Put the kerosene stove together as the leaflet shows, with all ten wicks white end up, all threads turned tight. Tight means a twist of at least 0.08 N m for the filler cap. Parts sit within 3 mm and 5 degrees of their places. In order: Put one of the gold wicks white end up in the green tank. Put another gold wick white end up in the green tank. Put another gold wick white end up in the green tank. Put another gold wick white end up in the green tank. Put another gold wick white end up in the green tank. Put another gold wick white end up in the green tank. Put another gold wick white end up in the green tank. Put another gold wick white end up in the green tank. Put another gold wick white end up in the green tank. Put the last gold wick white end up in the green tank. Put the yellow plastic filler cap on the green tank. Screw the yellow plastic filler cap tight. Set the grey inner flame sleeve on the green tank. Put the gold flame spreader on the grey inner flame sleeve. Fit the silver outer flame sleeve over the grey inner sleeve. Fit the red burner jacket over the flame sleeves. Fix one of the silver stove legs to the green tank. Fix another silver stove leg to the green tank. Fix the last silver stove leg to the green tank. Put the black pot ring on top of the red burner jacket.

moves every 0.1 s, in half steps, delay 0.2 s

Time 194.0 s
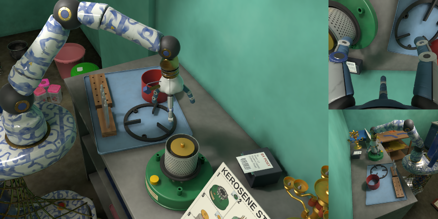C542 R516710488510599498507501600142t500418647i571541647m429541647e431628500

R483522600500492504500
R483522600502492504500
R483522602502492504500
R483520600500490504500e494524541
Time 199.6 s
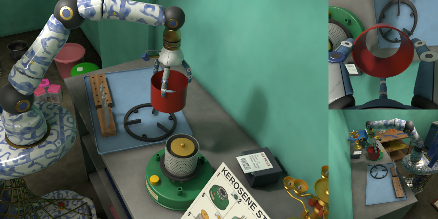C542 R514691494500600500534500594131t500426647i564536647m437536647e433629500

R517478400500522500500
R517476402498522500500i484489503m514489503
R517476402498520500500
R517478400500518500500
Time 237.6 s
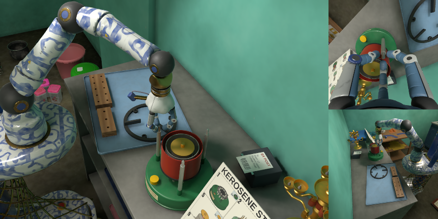C542 R505701453500600501561499579020t500482647i515509647m484509646e435629495

R485488558498490498500t500487500i512507500m489507500
R479508580498486498500t500484500i515509500m485509500
R476520593498486500500t500483500i516509500m484509500e454490542
R475526597498486500500t500482500i516509500m484509500e456496544
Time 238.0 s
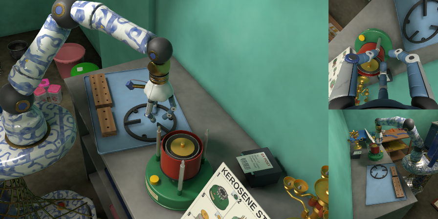C542 R502696462501600499557500582038t500472647i523513647m477513646e427625500

R477530599498484500500t500482500i516509500m484509500e458496542
R475530597498484498500t500482500i516510500m484510500e459498538
R475532595498484498500t500483500i516510500m483510500e461500536
R477534595498484500500t500483500i516510500m483509500e467506533
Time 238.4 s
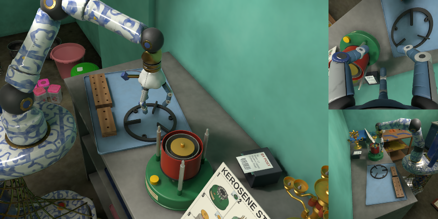C542 R497702484502600497547501588083t500449647i542524647m458524647e418624509

R478538592500486500500t500484500i516509500m484509500e471510533
R478546588500486498500t500488500i513507499m487507500e475514534
R478554584498486498500t500490499
R479564578498488500500
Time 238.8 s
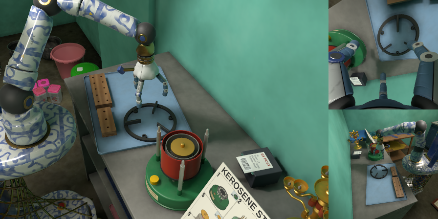C542 R492711504503600496537502593129t500428647i563537648m437536647e411626517

R482572570500488500500t500498500
R485580558500490498500e501532538
R488588545500492498500t500501500e508538539
R493590531e515538533
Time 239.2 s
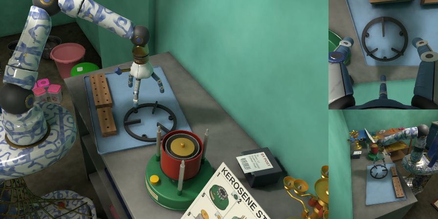C542 R487725520504600495528504596141t500421647i567539647m431539647e410632525

R495582516e520536524
R497560508
R498536502500498500500
R500518498
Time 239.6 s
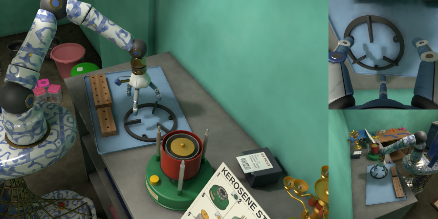C542 R486744526505600494525504597141t500422647i568539647m432539647e413640531

hold
R500502500
hold
hold
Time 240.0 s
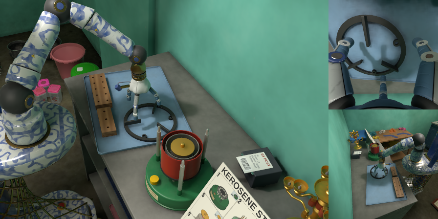C542 R486748527505600494524504597141t500422647i568539647m432539647e414641531

hold
R500512502t500504500i497498500m504498500
R501526506502500500500
R502538504
R502540500t500503501i495497501m504498501
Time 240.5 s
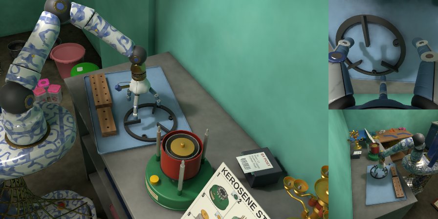C542 R486750527505600495524504597136t500424647i566538647m434538647e415643532

R500534500t500501500i499500500m500500499
R500526502t500503501i494496501m506497501
R500514500t500510501i486492502m514492502
Rt500499499i502501499m498501499
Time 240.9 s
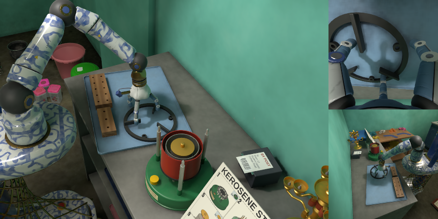C542 R486758528505600495524503597129t500427647i562536647m437536647e419646533

Rt500496499i505503499
Rt500499500i499500500m500501500
Rt500509502i487493502m512493502
Rt500518502i476486502m523487502
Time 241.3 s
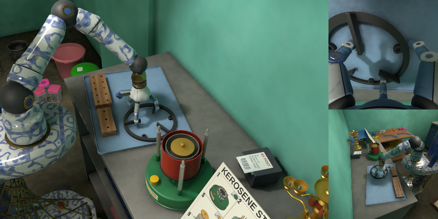C542 R486759527505600496524503597128t500427647i562536647m438536647e419646533

Rt500519501i475485500m524486500
R500498500e492504505
R500482500i476486500m521490500e486496503
R500458500
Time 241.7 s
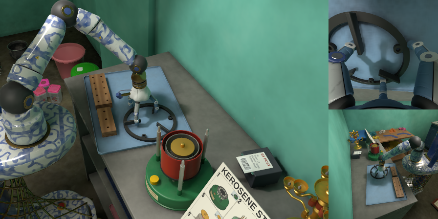C542 R486759527505600496524503597115t500434648i558534648m444531648e419647533

R500428498i476485500m521492500
R502404496
R501394492e466454477
R505392486e468458475
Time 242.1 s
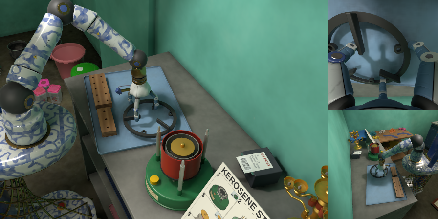C542 R486748527505600496524503597114t500435648i558535647m445530648e414639530

R508390479t500513501i476483501m521493500e475458470
R509392471500498500500e481460466
R514398461
R518404450498496500500
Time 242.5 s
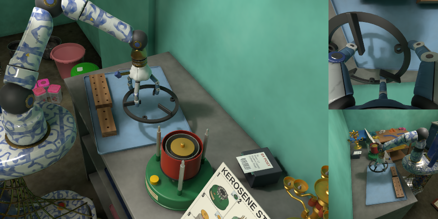C542 R487724524505600496524503597114t500435648i559534647m445531648e408630523

R520414438498494498500
R523424428498494498500
R528438415498496500500i475485501m521493500e521486466
R532452409498494500500e529492469
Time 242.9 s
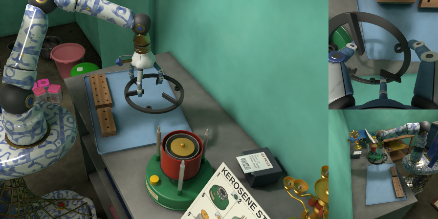C542 R491704512505600496521503598114t500435648i559534647m446531648e409623513

R533466405500492500500e533494467
R533476399500494498500e539498464
R535484396498494498500e541502466
R535486398498494498500m521494500e545506466
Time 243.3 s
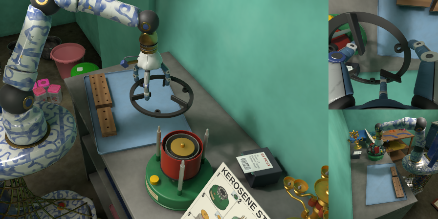C542 R498695492505600497516502599114t500435648i559534647m446532648e417622505

R533486399500494498500e547510464
R533488397500492498500
R533490399498492498500
R531494405498494498500
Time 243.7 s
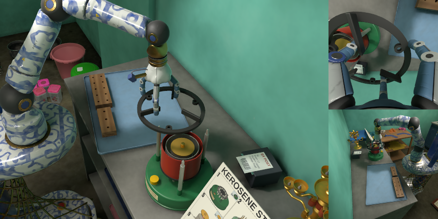C542 R506692469505600497511502599115t500435648i560534647m446532648e428624497

R525504423498496498500
R517512448498496498500
R508518475e516512497
R501520492
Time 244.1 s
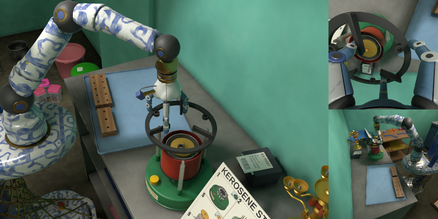C542 R512693450505600497506503600115t500435648i560534647m446532648e437628488

R500514500t501513501i474486501m520494500
R500506502t501513501
Rt501513501
Rt501512501
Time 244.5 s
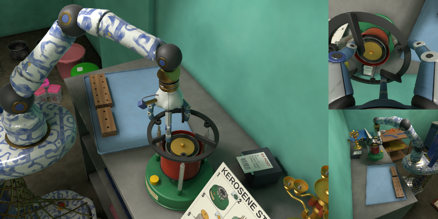C542 R513696448506600497505503600114t500435648i560534647m446532648e438629489

Rt501512501m520495500
Rt501512501
Rt502512501
Rt502512501
R500500498t502512501
R502504496500502498500t502512501
R501508494500504496500t502512501
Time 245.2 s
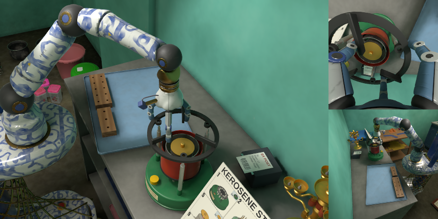C542 R513697448506600496505503600115t500435648i560534647m446532648e438629489

R502510496t502512501i473486501
R500510498t502512501m519495500
R500510500t502512501
R500508500t502511501
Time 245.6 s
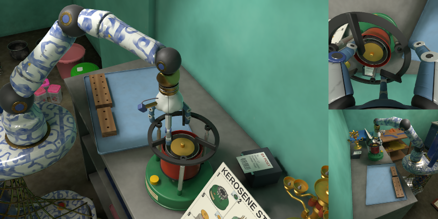C542 R513699447507600496507503600114t500436648i560534647m446532648e438629489

R500504500t502511501
Rt502511500
Rt502511500
Rt502511501m519496500
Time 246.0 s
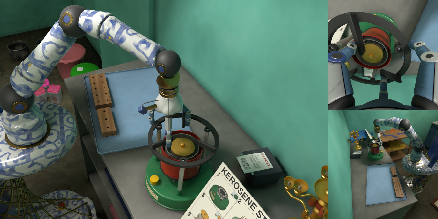C542 R513701447507600496507503600114t500436648i559535647m446532648e438630489

R500498500t502511501
R500506500498502500500t502511501
R500514500t502511501
R500514500t502511501
R498512498t502508501i480489502m514496501
R498508500t501503500i493496501m505499500
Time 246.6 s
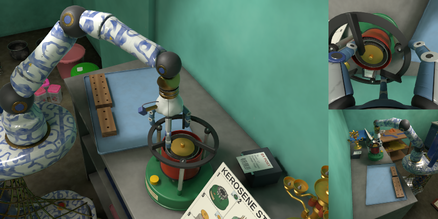C542 R513703447506600496508504600115t500436648i559535647m446533648e439630490

R500504500t500499500i501500500m499500500
R500500500500500500500t500499500i501500500m499501500
Rt500498500i501501500m499501500
Rt500498500i501501500m498501500
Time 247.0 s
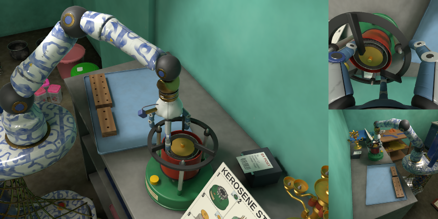C542 R513705447507600496508504600118t500434648i561536647m445533648e439631490

Rt500492500i504503500m495503500
Rt500489499i508504500m490505499
Rt500491499i506503500m491505499
Ri502501500m493503499
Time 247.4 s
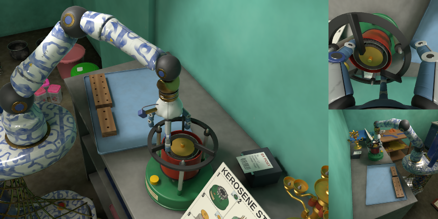C542 R513705447507600496508504600131t500426648i567539647m439536648e439631490

Ri499499500
R500492500
R500474500
R498454500
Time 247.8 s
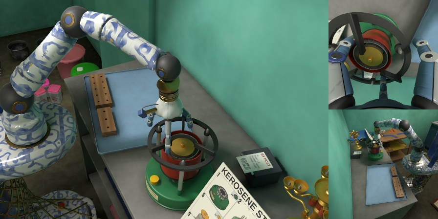C542 R513704447506600496508504600140t500422647i568539647m433539647e439630489

R496434500e489488495
R486428501e484484497
R467444507502500502500
R443464509504500504500
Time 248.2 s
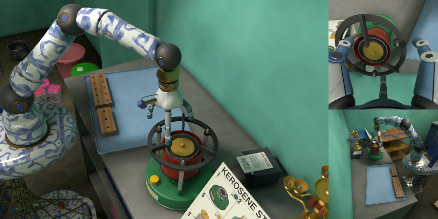C542 R512692448507600496508504600140t500422647i568539647m433539647e436627489

R419482513505500506500
R405492517503500508500
R403496517503500508500e415456498
R415496516503500506500e423464489
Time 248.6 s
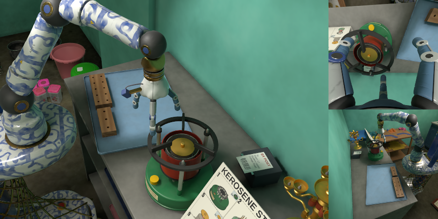C542 R496687450504600498508501600140t500422647i568539647m433539647e421618489

R439498512503500506500e442476485
R462500505e467488487
hold
R496500500500500502500
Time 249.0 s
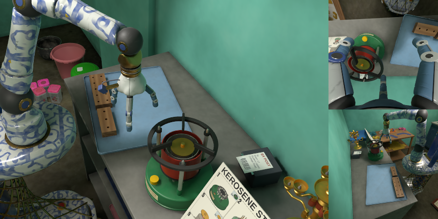C542 R481686453501600500508500600140t500422647i568539647m433539647e408612486

hold
hold
hold
hold
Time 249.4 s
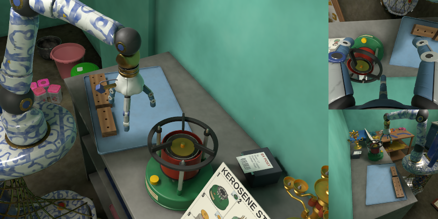C542 R481686453500600500508500600140t500422647i568539647m433539647e408612486

hold
hold
hold
hold
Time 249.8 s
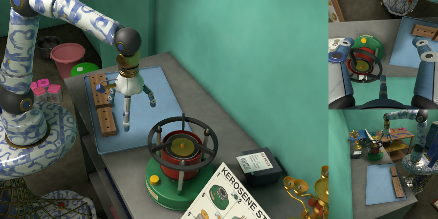C542 R481686453500600500508500600140t500422647i568539647m433539647e408612486

hold
hold
hold
hold
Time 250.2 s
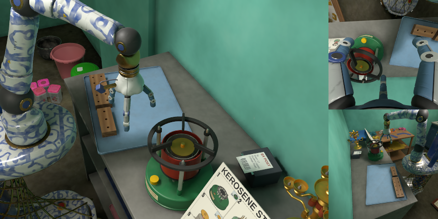C542 R481686453500600500508500600140t500422647i568539647m433539647e408612486

done
